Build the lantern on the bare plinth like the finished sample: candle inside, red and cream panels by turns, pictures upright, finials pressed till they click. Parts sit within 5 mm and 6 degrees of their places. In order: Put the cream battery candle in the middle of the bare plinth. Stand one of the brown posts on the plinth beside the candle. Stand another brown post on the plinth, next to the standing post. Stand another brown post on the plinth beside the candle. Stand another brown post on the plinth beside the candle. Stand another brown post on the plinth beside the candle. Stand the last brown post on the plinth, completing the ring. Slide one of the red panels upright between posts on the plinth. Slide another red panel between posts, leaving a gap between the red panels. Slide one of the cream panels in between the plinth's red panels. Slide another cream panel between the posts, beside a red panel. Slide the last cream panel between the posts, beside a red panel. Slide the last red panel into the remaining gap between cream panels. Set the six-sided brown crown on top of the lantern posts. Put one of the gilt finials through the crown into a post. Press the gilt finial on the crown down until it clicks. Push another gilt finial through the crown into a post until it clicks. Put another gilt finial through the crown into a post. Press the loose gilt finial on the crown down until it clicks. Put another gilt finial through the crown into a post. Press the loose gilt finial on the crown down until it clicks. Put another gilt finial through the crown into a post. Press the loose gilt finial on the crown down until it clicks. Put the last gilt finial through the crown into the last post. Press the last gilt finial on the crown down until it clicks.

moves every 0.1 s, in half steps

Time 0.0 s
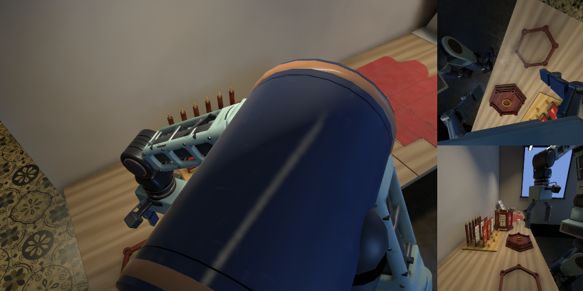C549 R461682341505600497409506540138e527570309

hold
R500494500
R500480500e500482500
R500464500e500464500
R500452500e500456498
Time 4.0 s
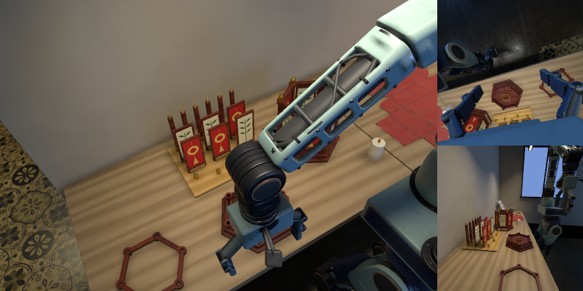C549 R508666320506600502410506457138e575554348

B504496507
hold
hold
hold
hold
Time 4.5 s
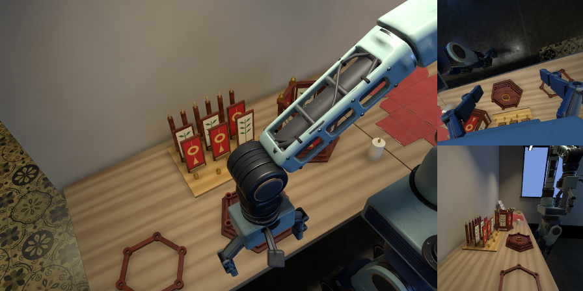C549 R508666319506600502410506457138e576554349

R500488504
R496480514500500500460
R492490536500500500460
R488508558500500500460
R486520582500500502460
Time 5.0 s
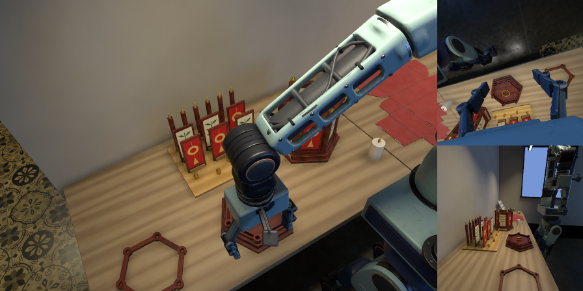C549 R507665327506600502410506456112e577553351

R488524598500500502460
R496526606500500500464
R502528606500500500500
R508528608
R518528606500500502500
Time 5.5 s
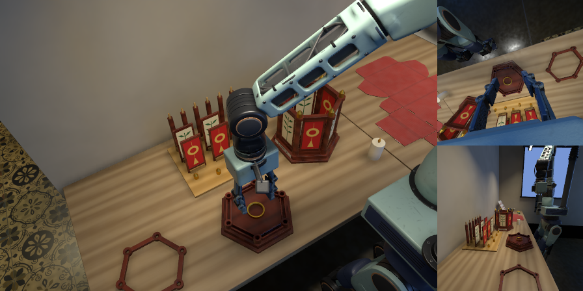C549 R507673358505600501410505456062e577553359

R528528604
R536528600
R544528596
R550528594502500502500
R558526588
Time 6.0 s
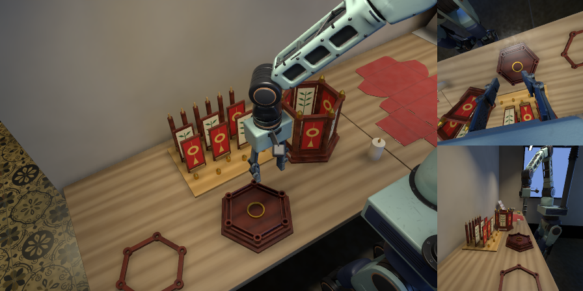C549 R518681385503600501410504456062e580553367

R566526584
R572528580
R576530578500502500500
R582528572
R584528566502500500500
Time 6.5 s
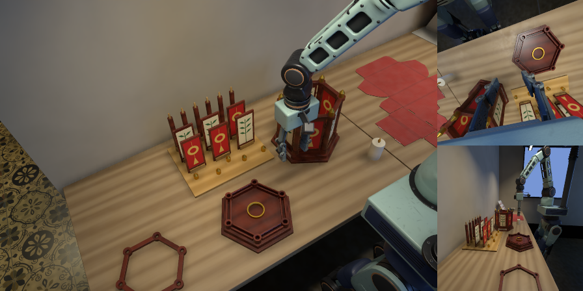C549 R537688404503600500410503457062e586552374

R586528562
R588528558
R592528554500500500500
R596528550
R596526548
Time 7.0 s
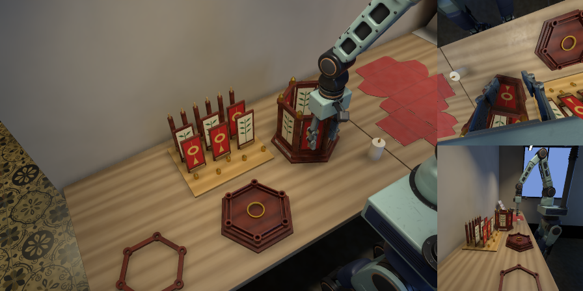C549 R564696421502600500410502456062e592552382

R598528548502500500500
R600528544
R600528540
R600528538500500500500
R600526538
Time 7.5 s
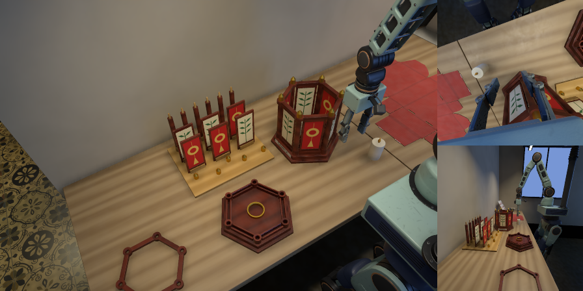C549 R592704433500600500410500456062e601554393

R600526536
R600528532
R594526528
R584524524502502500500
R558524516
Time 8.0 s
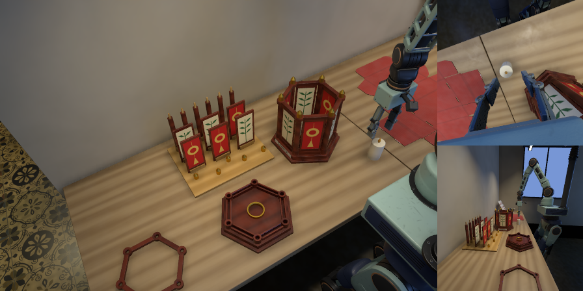C549 R617711440499600500410499457062e615559405

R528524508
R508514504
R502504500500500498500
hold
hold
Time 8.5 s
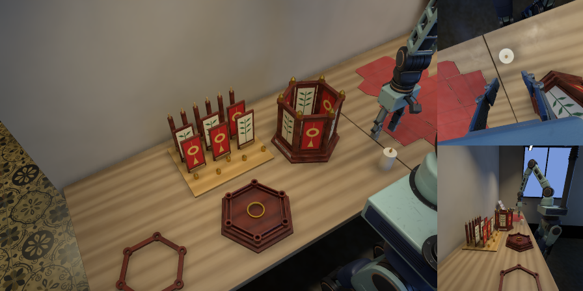C549 R619714441500600500410500457062e617562408

hold
R502488498
R502480494498500500500
R508484480494500498500
R514496464488500494500
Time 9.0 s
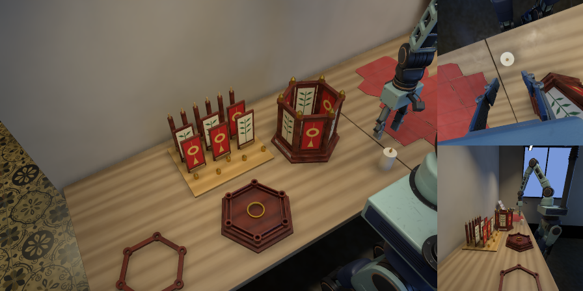C549 R620711438501600497410500457062e617560405

R520504454486500492500
R520510452484500492500
R514514466
R506518484494500498500
R502512494
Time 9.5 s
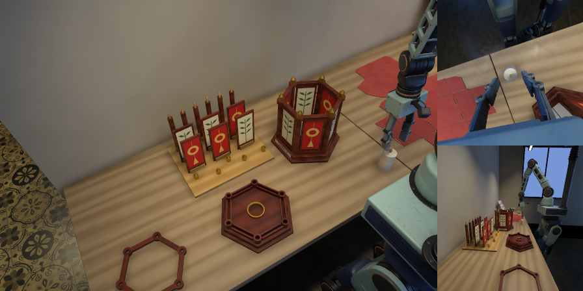C549 R624714429506599488410500457062e614561407

hold
hold
hold
R500512502
R502528502
